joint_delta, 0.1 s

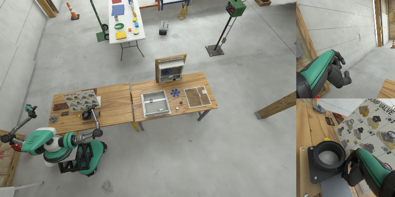R joints 85 89 -64 106 117 -68 -28, 474 -336 66, -12 12 -99, 71 71 0, 0, tips 17 37 105, 19 54 108, 6 45 63, -10 43 56, -22 42 51. L joints 149 62 -116 119 39 -92 114, 600 321 268, 67 18 -72, -38 -75 -54, 13, tips 17 -27 106, 17 -66 108, 6 -43 74, -9 -40 66, -21 -39 60. Torso joints 154. Base. Camera -328 -1144 1757, 45 -1 -89, -16 -99 -7

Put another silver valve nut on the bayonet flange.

R500500499500500501499502t500496501i499505500m500499502r500500501l500499501 L500499500499500500500499t500500500i501500500m500500500r500500500l500500500
